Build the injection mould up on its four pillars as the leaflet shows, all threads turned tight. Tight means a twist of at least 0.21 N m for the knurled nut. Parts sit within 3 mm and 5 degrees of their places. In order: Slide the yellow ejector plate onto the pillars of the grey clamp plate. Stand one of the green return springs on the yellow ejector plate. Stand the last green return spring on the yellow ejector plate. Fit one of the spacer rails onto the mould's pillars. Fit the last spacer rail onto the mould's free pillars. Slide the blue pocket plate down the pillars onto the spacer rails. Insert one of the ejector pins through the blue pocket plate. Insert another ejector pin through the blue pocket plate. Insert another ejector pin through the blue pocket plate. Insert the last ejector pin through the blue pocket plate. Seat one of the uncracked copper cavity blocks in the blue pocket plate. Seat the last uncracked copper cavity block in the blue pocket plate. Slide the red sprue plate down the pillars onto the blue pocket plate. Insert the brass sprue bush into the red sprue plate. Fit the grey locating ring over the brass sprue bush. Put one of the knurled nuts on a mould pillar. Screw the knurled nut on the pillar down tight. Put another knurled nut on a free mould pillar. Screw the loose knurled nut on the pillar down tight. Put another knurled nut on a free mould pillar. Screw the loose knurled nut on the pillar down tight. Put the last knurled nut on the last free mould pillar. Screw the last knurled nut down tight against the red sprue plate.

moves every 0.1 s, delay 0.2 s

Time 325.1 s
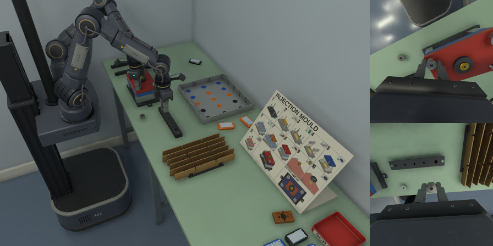C542 R476728521500600500542500409025e411625524 L438740579501600500514499599026e397653639

hold
hold
L498499501500500500510
hold
hold
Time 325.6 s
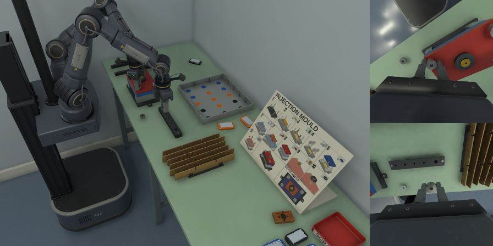C542 R476728521500600500542500409025e411625524 L438740579500600500520499598026e398654640

L497499501500499501500
hold
L499500500
L499500500500496500500
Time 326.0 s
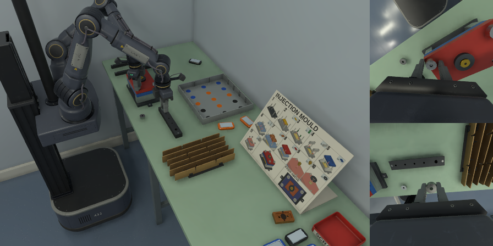C542 R476728522500600500542500409025e411625524 L438739579500600500520500598036e398654640

L499500500500476500500
L499499501500455500500
L499499500500443499500
L499499500500441499500
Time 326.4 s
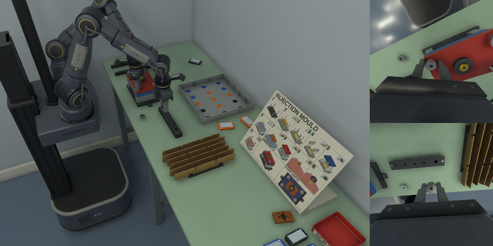C542 R476728522500600500542500409025e411625524 L438740579500600500498500600036e397653640

L499499500500441500500
L499499500500442500500
L499499500500442500500
L498499500500441500500
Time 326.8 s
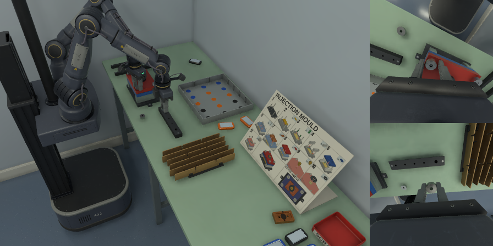C542 R476728522500600500542500409025e411625524 L438740579500600500424500565036e394647634

L499499500500442500500e494491487
L499499500500441500500
L499500501500440500500
L499499501500441500500
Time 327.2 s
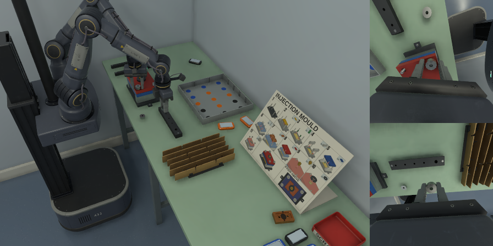C542 R476728522500600500542500409025e411625524 L438740579500600500401500486036e391642628

L499499500500441500500
L499499500500441500500
L499499500500443500500
L498499501500443500500
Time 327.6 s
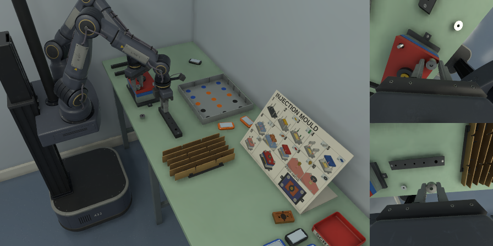C542 R476728522500600500542500409025e411625524 L438740579500600500446500416036e388638621

L499499500500441500500
L499500500500441500500
L499500500500442500500
L498500501500442500500
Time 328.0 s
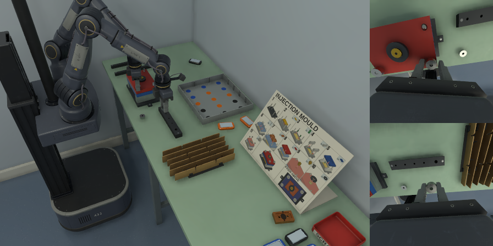C542 R476728522500600500542500409025e411625524 L438740579500600500526500404036e385634613

L498499501500442500500
L499499500500442500500
L499499500500442500500
L499500500500442500500e495499481
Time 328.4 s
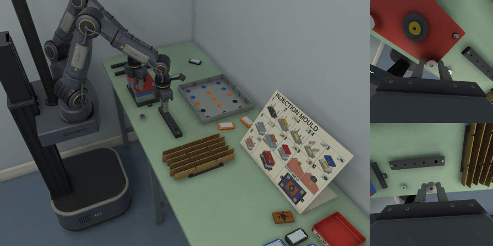C542 R476728522500600500542500409025e411625524 L438740579500600500590500455036e382633605

L499500501500442500500
L499499501500445500463
L499499500501465500500
hold
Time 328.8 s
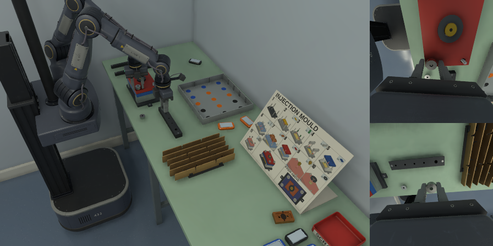C542 R476728522500600500542500409025e411625524 L438740579500600500593500537036e379632596

hold
hold
hold
L498499501500504499500
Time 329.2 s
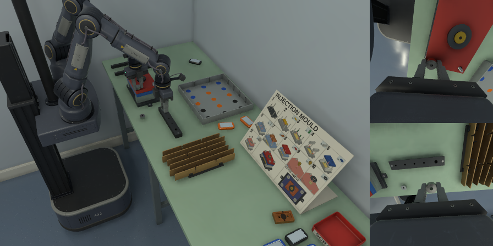C542 R476728522500600500542500409025e411625524 L438740579500600501583500556027e378632592

L498499501500523499500
L498499501500545500500
L498499501500556500500
L498499501499558500500
